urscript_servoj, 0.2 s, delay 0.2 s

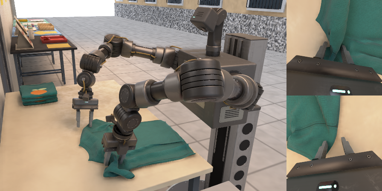R joints 104 22 -109 86 -59 14 -120, 621 -118 22, 14 28 -95, 98 11 18, 45. L joints -63 147 54 110 -46 7 81, 552 200 23, 20 -24 -95, -98 -11 -17, 44. Torso joints 569. Base. Camera 701 972 583, -30 -88 -36, -95 31 1
servoj([1.8208, 0.3782, -1.9079, 1.4930, -1.0214, 0.2368, -2.0909]) # right
rq_move(150) # right
servoj([-1.1008, 2.5611, 0.9354, 1.9188, -0.8082, 0.1184, 1.4150]) # left
rq_move(152) # left
set_torso([0.569])
set_base([0.000, 0.000, 0.0000])

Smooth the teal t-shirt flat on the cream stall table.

servoj([1.8196, 0.3786, -1.9108, 1.4961, -1.0173, 0.2340, -2.0887]) # right
servoj([-1.1036, 2.5602, 0.9346, 1.9197, -0.8067, 0.1147, 1.4142]) # left
set_torso([0.584])
set_base([0.000, 0.000, 0.0001])
